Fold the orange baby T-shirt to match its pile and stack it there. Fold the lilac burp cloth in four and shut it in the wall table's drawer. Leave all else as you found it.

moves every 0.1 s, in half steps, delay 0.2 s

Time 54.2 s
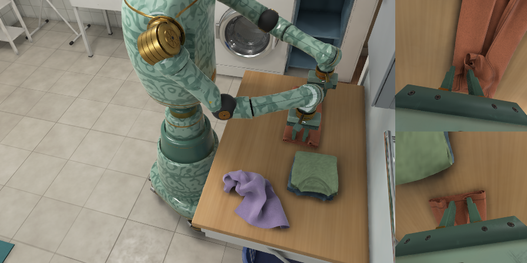C547 R579743462500600500404500528027e507696461 L608741515500600500404500528028e558676565

R500492500 L500492500
R500480500500502500500 L500478500502498499500
R502468499500504500500 L500468500
R502464499502504499500 L498464501500498500500
R502464499502506499500 L500464503500494500500
R500468500500512500500 L501466504500486500500
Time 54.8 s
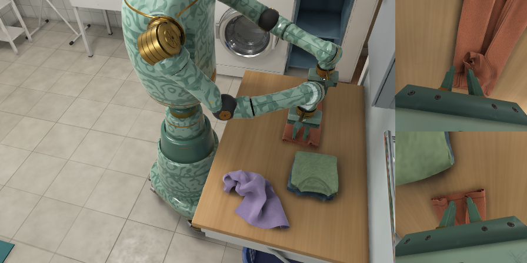C547 R580739462500600500405500530027e508695459 L609737514500600501404500527028e559675567

R500470500500520500500e507494487 L499468506500478500500
R502472499500526500500 L498470507500470500500
R503472498500532500500 L496472511500464500500
R502472499500534500500 L493472513500462500500
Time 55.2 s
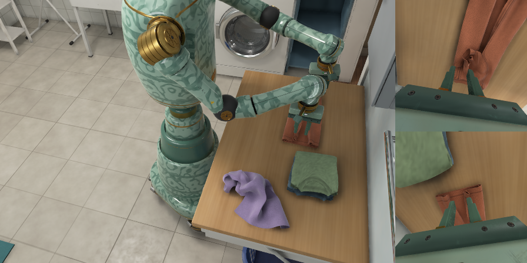C547 R580732462501600500408500540027e509694457 L609730515500600500401500515028e560674570

R500476500500534500500 L492474516500462500500
R502478499500532500500 L492476519500462500500
R502482499500530500500 L490482520498464501500
R502486499498530501500 L490486520500468503500
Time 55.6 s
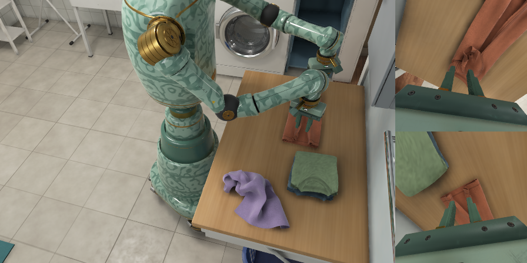C547 R580727461501600500421501562027e510693457 L607724518501600500401501487028e561674574

R500490500500528503500 L490490520501470502500
R500492497501524502500 L489492519500474500500
R500496497500520500500e500498497 L489496519500478500500
R499496498499518498500 L491496517500480500500
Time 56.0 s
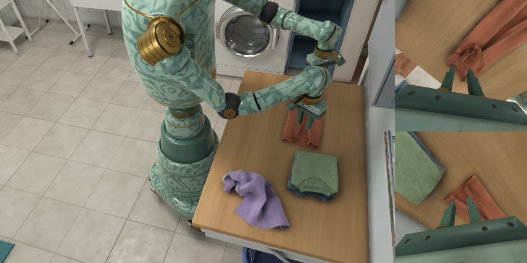C547 R581724461500600500436500577027e512692458 L606722523501600500407501464028e561675580

R499498498500512500500 L494498512501484502500
R499500498500506500500
R500500500 L498498501500498500500
R498500501500500500500
